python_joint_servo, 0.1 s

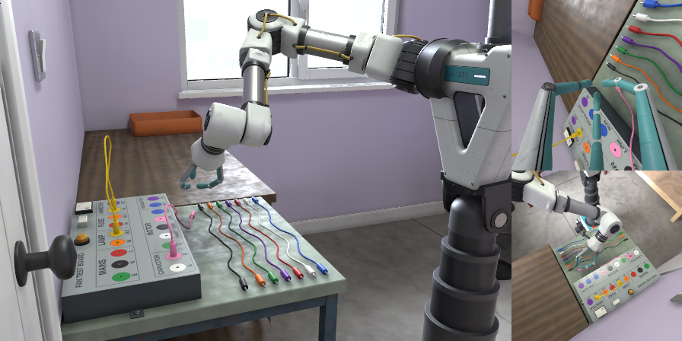R joints 114 40 -136 117 69 -99 -15, 559 -400 105, 10 -74 -66, 4 67 -74, 21, tips 0 -17 199, 14 9 200, -15 9 199. Torso joints 314. Base. Camera 767 720 474, -31 -91 -29, -95 32 -1
arm.servo_j([1.994, 0.705, -2.374, 2.043, 1.213, -1.730, -0.262])
arm.gripper.move(0.021)
arm.move_thumb(0.000, -0.017, 0.199)
arm.move_index(0.014, 0.009, 0.200)
arm.move_middle(-0.015, 0.009, 0.199)
torso.move(0.314)
base.move(0.000, 0.000, 0.000)

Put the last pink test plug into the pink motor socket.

arm.servo_j([1.872, 0.685, -2.375, 2.002, 1.123, -1.726, -0.338])
torso.move(0.313)
